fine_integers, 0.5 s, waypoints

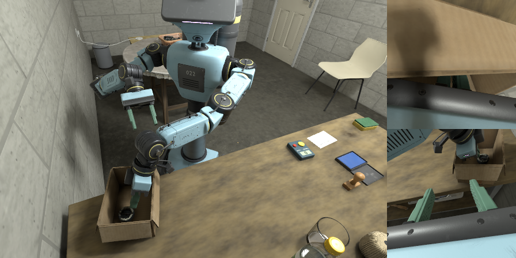R 490 -21 191, 58 59 -57, 71 -70 1, 64. L 706 54 57, 45 -13 -88, 77 55 31, 6. Camera 935 324 648, -71 -25 -66, -37 93 4
49050,-2146,19075,-23077,-9724,-12194,6368,70610,5363,5694,12914,23304,1427,555

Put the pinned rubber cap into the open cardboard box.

49043,-2149,19074,-23080,-9726,-12194,6368,66076,6393,14334,12908,23290,1445,2155
